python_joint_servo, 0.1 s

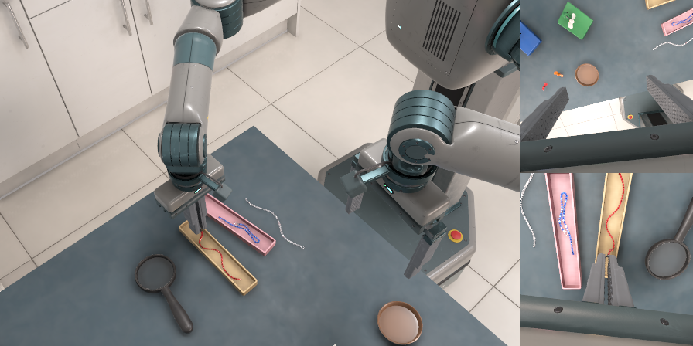R joints 88 3 -94 57 -90 85 -45, 728 29 59, 0 0 -100, 99 15 0, 6. L joints 118 55 -100 107 -71 97 -128, 547 333 277, 0 0 -100, 0 -100 0, 128. Torso joints 646. Camera 938 575 1017, -33 -49 -81, -83 56 0
right.servo_j([1.539, 0.045, -1.635, 0.988, -1.564, 1.492, -0.782])
right.gripper.move(0.006)
left.servo_j([2.063, 0.964, -1.754, 1.871, -1.242, 1.701, -2.238])
left.gripper.move(0.128)
torso.move(0.646)

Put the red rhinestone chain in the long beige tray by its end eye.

right.servo_j([1.500, 0.079, -1.655, 0.996, -1.586, 1.459, -0.806])
right.gripper.move(0.000)
